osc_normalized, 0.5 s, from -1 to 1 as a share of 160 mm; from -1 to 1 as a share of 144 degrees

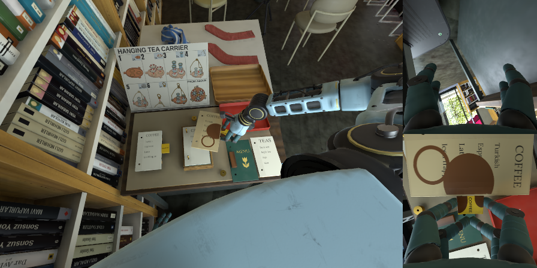R 389 -300 878, 22 28 -94, 79 -62 0, 38, tips 18 -26 130, 19 28 131, -19 5 125, -19 -6 125. L 184 86 649, 24 -71 -66, 88 -12 46, 112, tips 19 66 131, 19 -66 131, -19 -66 131, -19 66 131. Base. Head -27 60. Camera 110 -32 1529, 44 -23 -87, -46 -89 0

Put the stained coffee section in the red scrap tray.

[0.041, -0.350, -0.023, -0.003, 0.007, -0.209, 0.59, 0.000, 0.000, 0.000, 0.000, 0.000, 0.000, 0.000, 0.000, 0.000, 0.000, 0.000, 0.000, 0.000, 0.000, 0.000, 0.000, 0.000, 0.000, -1.00, 0.000, 0.000, 0.000, 0.000, 0.000, 0.000, 0.000, 0.000, 0.000, 0.000, 0.000, 0.000, 0.000, 0.000, 0.000, 0.000, 0.000]
